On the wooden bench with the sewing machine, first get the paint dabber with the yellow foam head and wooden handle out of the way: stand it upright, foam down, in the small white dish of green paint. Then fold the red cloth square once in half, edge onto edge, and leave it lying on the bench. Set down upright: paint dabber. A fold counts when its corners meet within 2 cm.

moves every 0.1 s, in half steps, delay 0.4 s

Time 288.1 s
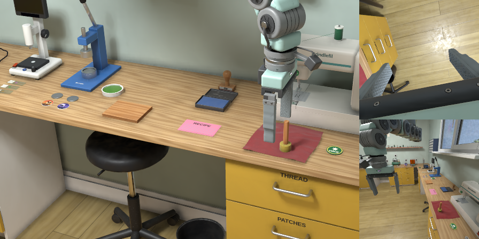C529 R550670547500600500457500410110e517584590

hold
R500506500
R500516500e500516500
R500530500e500532500
R498544501e500544500
R500552500e500548500
R498554501e500550500
R500546500e500544500
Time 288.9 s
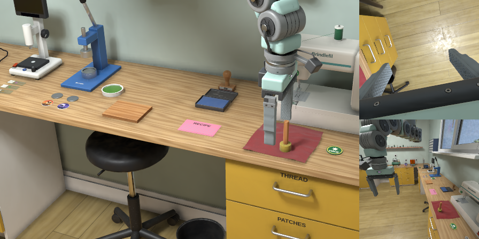C529 R550673547500600500457500410110e517585590

R500542500e501540502
R500540500e501540502
R500544500e500546500
R500544500e500546500
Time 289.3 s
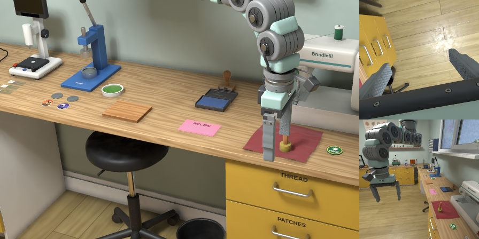C529 R550684547500600500457500410110e517595589

R500538500e500538500
R500524500e499530503
R500510500
hold
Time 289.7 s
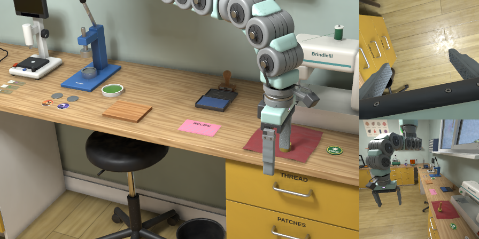C529 R550692547500600500457500410110e517604589

hold
hold
hold
hold
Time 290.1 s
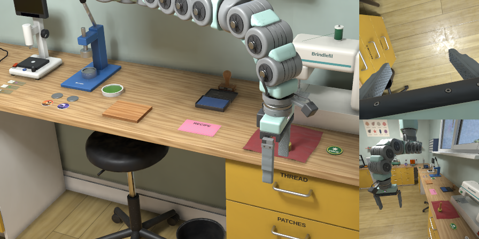C529 R550697547500600500457500410110e517611590

Re500512500
Re491524500
Re492528497
Re491526495
R500502500500500500460
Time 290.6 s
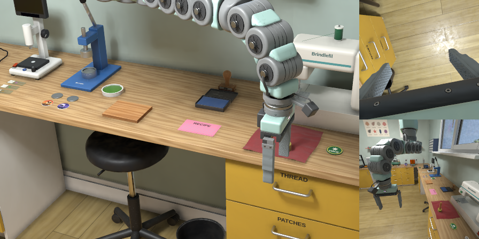C529 R550698547500600500457500410110e517611590

R503500505500496500460
R505500515500492500460
R506506532500486500500
R508508547500478500500e505506540
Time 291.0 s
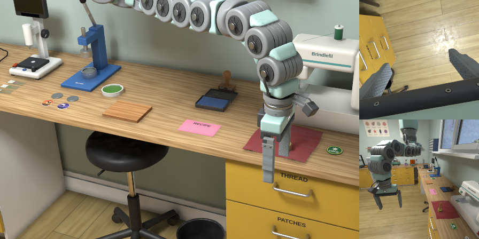C529 R550698547500600500457500410110e515616589

R511508557500472500500
R514510564500468500500
R513510567500466500460
R514508568500468500460e492524544
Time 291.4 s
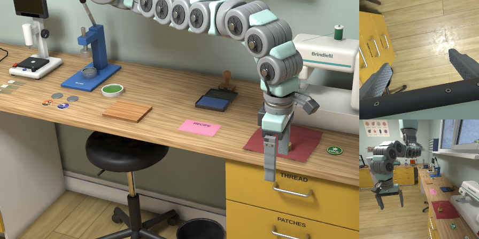C529 R551698549500600500461500408110e515618592

R514508564501468502460e477542522
R511512561501468502465e470552503
R513512562500468500500e470548496
R514512568502468499500e473542490
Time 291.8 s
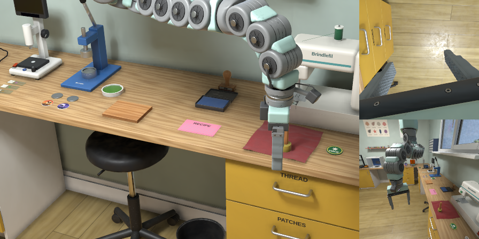C529 R553700562500600500482500402094e515620603

R514510568503466501500e483540486
R512510569503466501500e494536492
R515510570502468499500
R514510568502468499500
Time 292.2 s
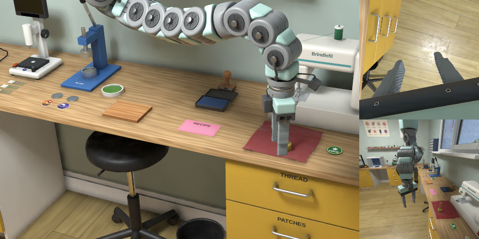C529 R556702578500600499509499400053e509629606

R516510568502466499500e509510529
R515508566502466499500e508506532
R516508568502466499500e510504535
R513510567500466500500
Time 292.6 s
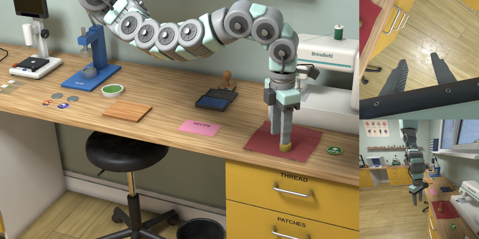C529 R559704591500600499531499405045e507637606

R515508570500466500500
R514508568500468500500e515506542
R516508568500468500500e517504545
R514510568500466500500e516510543
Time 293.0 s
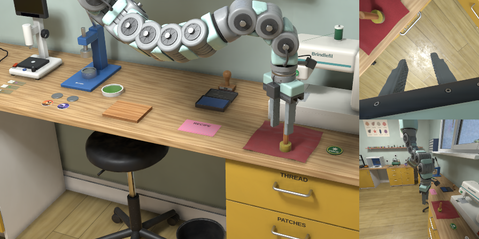C529 R562706608500600500557500418045e509639613

R513508562502468499500e516506539
R511508557502472499500e511502537
R510504540500480500500e506498532
R504504527500488500500e505496524
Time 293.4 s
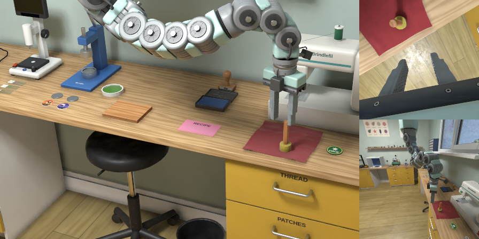C529 R565708623500600499576500435045e512641622

R503502512500494500500e503498512
hold
hold
hold
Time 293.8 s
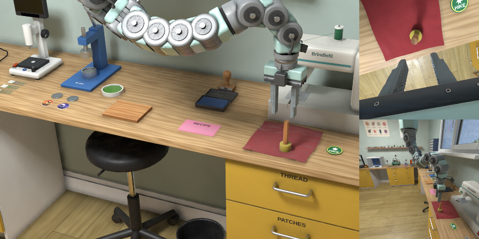C529 R568710635500600500588500452045e514641630

R503508505
R507518510
R510534517
R513546518500500500489
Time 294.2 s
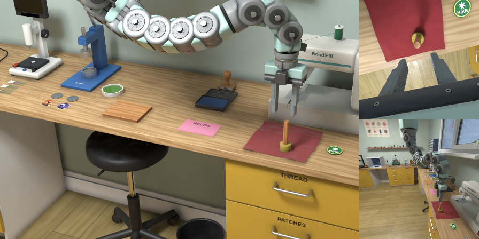C529 R568710636500600500589500454045e514641631

R509556515
R504560509
R503552501
R503538501
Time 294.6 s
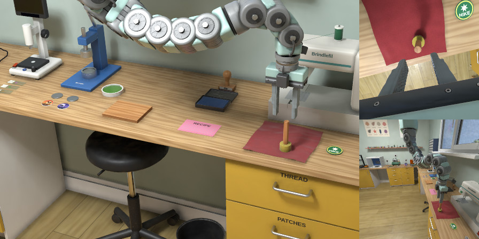C529 R569714638500600500589500454045e515643634

R502528499
R501522497
R500512500499500498500
hold
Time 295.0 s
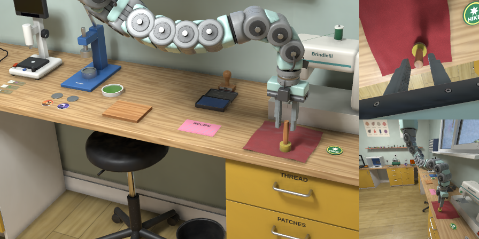C529 R571726640499600500589501454034e517649639

hold
R500500500500500500466
hold
hold
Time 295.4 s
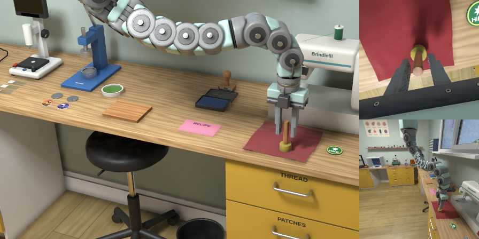C529 R571731640500600500589500454034e516651640

hold
hold
hold
hold
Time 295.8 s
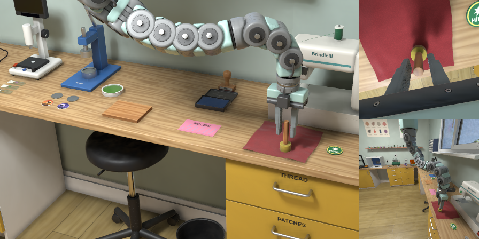C529 R571731640500600500589500454028e516651640

hold
R500488500
R498472501
R489450510
R475436523e482474480
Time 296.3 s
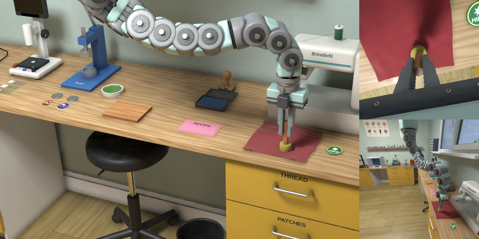C529 R571731640500600500589500454015e516651640

R449450543e470486474
R433470564
R416492572
R419498573
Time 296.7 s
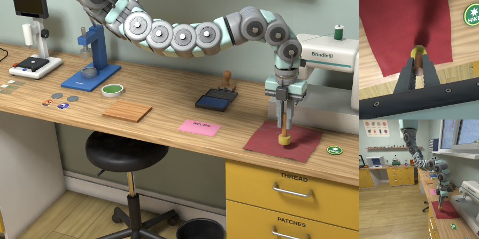C529 R569723642501600500589499454015e515650637

R417500574e467502495
R418500575e470494501
R419500573e476498509
R417500574e477502513
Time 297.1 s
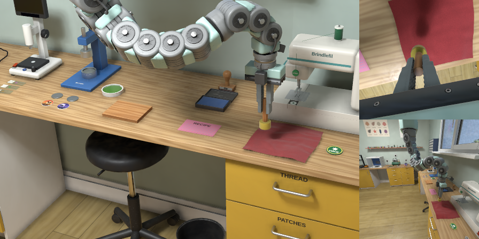C529 R554717655501600499589498454015e506650632

R417500574e481502520
R419500573e483500525
R422498574e486500531
R420498575e488500536
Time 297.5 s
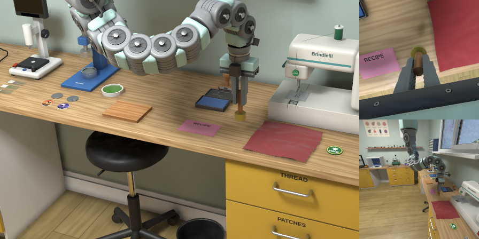C529 R536717670501600499589499454015e499650632

R418500575e492498544
R417500574e491500548
R417500574e489502553
R418500571e489502558
